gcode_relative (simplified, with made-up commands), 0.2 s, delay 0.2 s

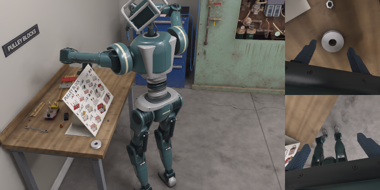R 396 -129 350, 0 0 -100, 0 -100 0, 110. L 480 244 47, 0 0 -100, 99 12 0, 73. Base. Camera -1119 850 1042, 69 -46 -56, -58 -81 -4

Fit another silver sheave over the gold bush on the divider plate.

T2 G91 G1 X0.8 Y0.3 Z-6.8
